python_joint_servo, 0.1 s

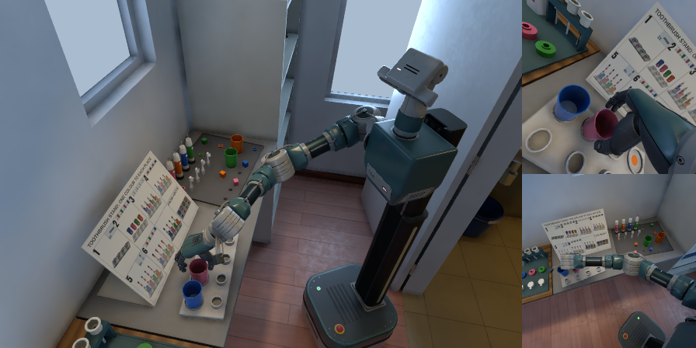R joints 69 4 -64 56 25 -82 65, 722 26 85, -1 0 -100, 94 -33 0, 66, tips 15 5 125, 24 86 126, 6 86 125, -10 42 60, -22 40 55. Torso joints 714. Base. Camera 749 643 1002, -26 -70 -66, -94 33 2
arm.servo_j([1.208, 0.064, -1.117, 0.985, 0.444, -1.426, 1.143])
arm.gripper.move(0.066)
arm.move_thumb(0.015, 0.005, 0.125)
arm.move_index(0.024, 0.086, 0.126)
arm.move_middle(0.006, 0.086, 0.125)
arm.move_ring(-0.010, 0.042, 0.060)
arm.move_little(-0.022, 0.040, 0.055)
torso.move(0.714)
base.move(0.000, 0.000, 0.000)

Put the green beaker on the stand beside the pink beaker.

arm.servo_j([1.224, 0.067, -1.106, 1.002, 0.452, -1.453, 1.135])
arm.gripper.move(0.074)
arm.move_thumb(0.015, 0.002, 0.125)
arm.move_index(0.024, 0.091, 0.126)
arm.move_middle(0.006, 0.091, 0.125)
arm.move_ring(-0.010, 0.040, 0.063)
arm.move_little(-0.021, 0.039, 0.058)
